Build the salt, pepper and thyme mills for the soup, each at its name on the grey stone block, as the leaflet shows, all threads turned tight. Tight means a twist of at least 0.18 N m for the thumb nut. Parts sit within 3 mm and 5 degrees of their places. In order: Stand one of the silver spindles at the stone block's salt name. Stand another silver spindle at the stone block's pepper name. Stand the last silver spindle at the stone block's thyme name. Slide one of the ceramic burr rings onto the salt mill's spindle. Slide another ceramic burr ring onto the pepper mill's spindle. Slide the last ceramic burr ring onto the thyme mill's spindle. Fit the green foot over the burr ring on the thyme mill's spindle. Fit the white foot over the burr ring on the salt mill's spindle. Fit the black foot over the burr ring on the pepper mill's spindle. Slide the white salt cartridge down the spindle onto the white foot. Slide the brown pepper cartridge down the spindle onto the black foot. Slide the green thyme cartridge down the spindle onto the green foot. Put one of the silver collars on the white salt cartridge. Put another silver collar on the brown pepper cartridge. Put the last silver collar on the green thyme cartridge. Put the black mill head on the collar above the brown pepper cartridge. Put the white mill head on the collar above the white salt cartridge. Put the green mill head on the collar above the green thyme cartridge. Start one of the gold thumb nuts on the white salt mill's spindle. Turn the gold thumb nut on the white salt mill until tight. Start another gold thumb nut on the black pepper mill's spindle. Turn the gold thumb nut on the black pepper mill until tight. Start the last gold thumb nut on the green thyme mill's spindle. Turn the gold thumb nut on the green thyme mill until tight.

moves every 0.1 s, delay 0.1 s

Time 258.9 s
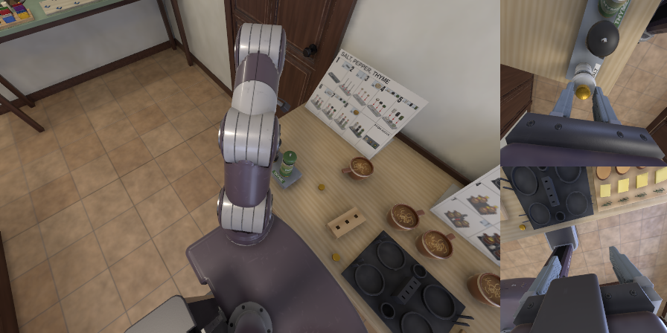C560 R611635210500600500557500418094e558534213 L515668395500600500438500421036e508561346 E555560

L500499499500444500500
L500499499500444500500
L500499499500443499500
L500499499500443499500
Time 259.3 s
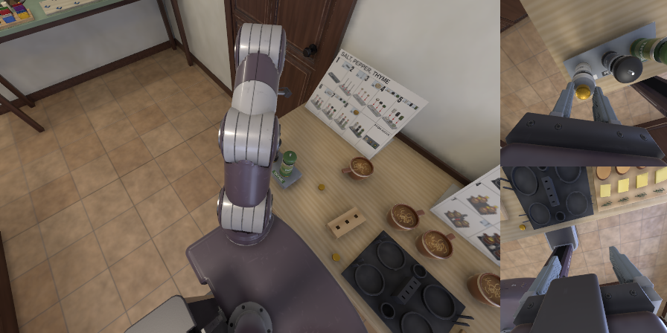C560 R611635210500600500557500418094e558534213 L515668395500600500516500401036e509562347 E555560

L500499499500444500500
L499499499500444500500
L500499499500456500500
L500499499500478500500
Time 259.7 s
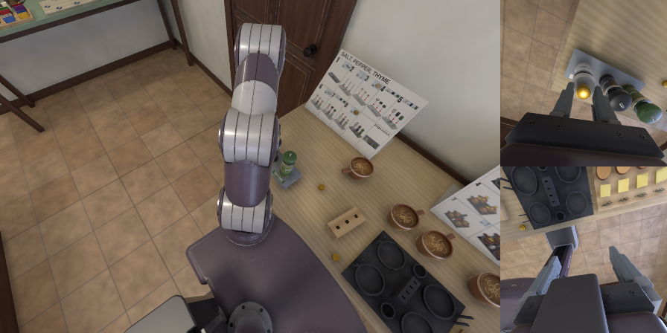C560 R611635210500600500557500418094e558534213 L515668395500600500584500445036e508561347 E555560

hold
hold
L500499499500500500476
hold
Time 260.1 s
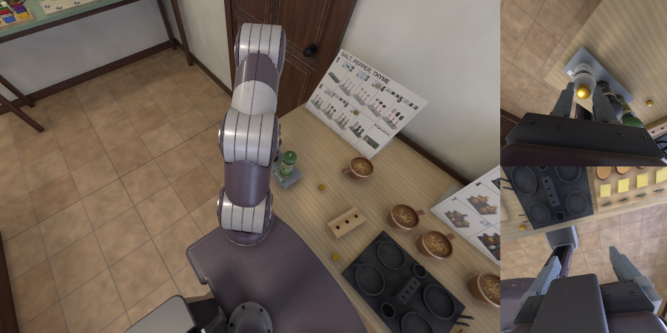C560 R611635210500600500557500418094e558534213 L515668395500600500593500463036e508561347 E555560

hold
hold
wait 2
L500499499501524500500
L500499499501547500500
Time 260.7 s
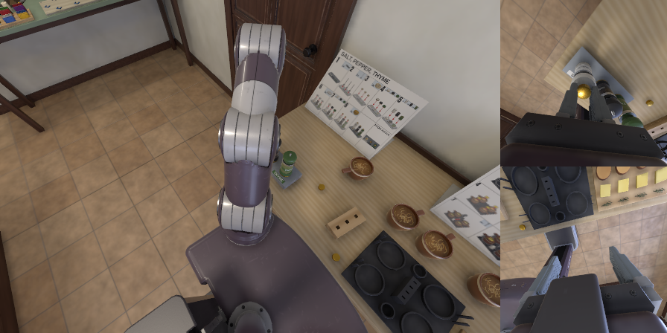C560 R611635210500600500557500418094e558534213 L516668395500600499593500463025e508562347 E555560

L500499499500556500500
L500499500500556501500
L500499500500556500500
L500499499501556500500
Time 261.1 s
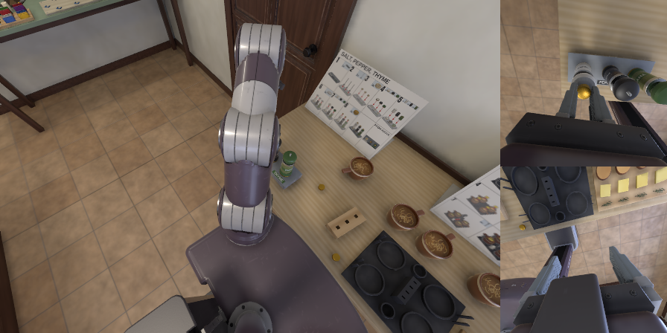C560 R611635210500600500557500418094e558534213 L516668395500600500543500410025e509562347 E555560

L500499499501556500500
L500499499501557500500
L500499499500557500500
L500499499500556500500
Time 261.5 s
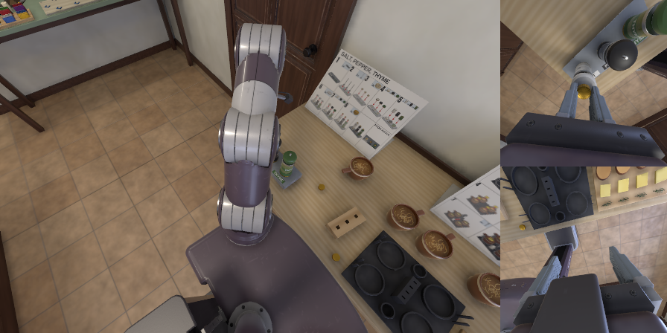C560 R611635210500600500557500418094e558534213 L516668395500600500462500407025e509561347 E555560

L500499499500556500500
L500499499501557500500
L500499499501557500500
L500499499500556500500
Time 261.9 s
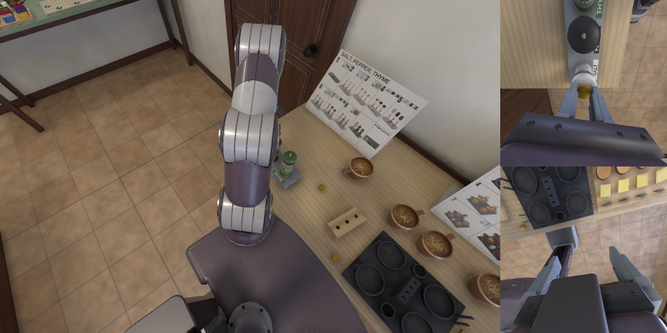C560 R611635210500600500557500418094e558534213 L515668395500600500406500466025e509561346 E555560

L500499499500556500500
L500499499500556500500
L500499499500557500500
L500499499500557500500
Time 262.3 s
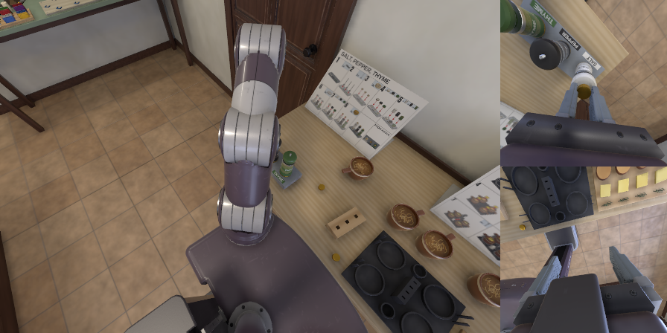C560 R611635210500600500557500418094e558534213 L515668395500600500411500546025e508561346 E555560

L500499499501556500500
L500499499501556500500
L500499499500557501500
L500499499500557501500
